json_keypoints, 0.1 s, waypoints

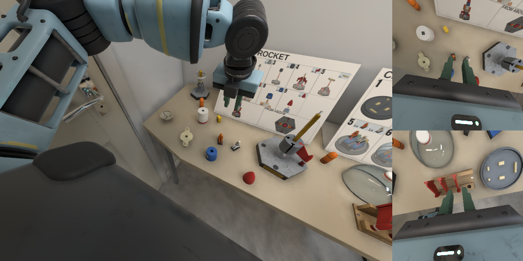R 455 -420 112, 26 0 -96, 0 -100 0, 22. L 546 103 182, 26 0 -97, 0 -100 0, 22. Base. Camera 197 38 442, 57 32 -75, 49 -87 0
{"right": {"points": [423.7, -420.0, 228.0, 455.3, -398.9, 112.3, 455.2, -440.8, 112.2]}, "left": {"points": [515.6, 103.1, 298.4, 546.3, 82.1, 182.4, 546.4, 124.2, 182.4]}, "base": [0.0, 0.0, 0.000]}

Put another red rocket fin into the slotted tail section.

{"right": {"points": [434.8, -418.6, 197.9, 466.1, -398.3, 81.9, 465.4, -440.1, 82.0]}, "left": {"points": [516.1, 104.0, 297.8, 545.9, 82.1, 181.7, 546.4, 124.2, 181.5]}, "base": [-0.5, 0.2, -0.001]}
